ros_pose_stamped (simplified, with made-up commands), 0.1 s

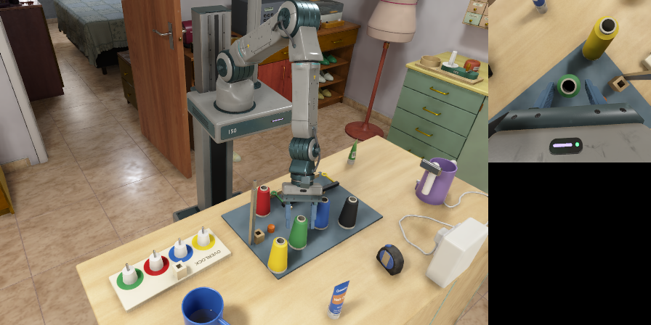R 617 -71 84, 38 -21 -90, -48 -88 0, 60. Base. Camera 1194 -601 839, -71 41 -58, 48 88 3
pose: {position: {x: 0.6166, y: -0.0710, z: 0.0838}, orientation: {x: 0.944, y: -0.242, z: 0.218, w: 0.054}}
gripper: {position: 0.0601}
base: {forward: 0.0000, left: 0.0000, turn_left: 0.000}

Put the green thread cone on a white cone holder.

pose: {position: {x: 0.6167, y: -0.0714, z: 0.0833}, orientation: {x: 0.943, y: -0.242, z: 0.221, w: 0.055}}
gripper: {position: 0.0381}
base: {forward: -0.0002, left: 0.0000, turn_left: 0.000}
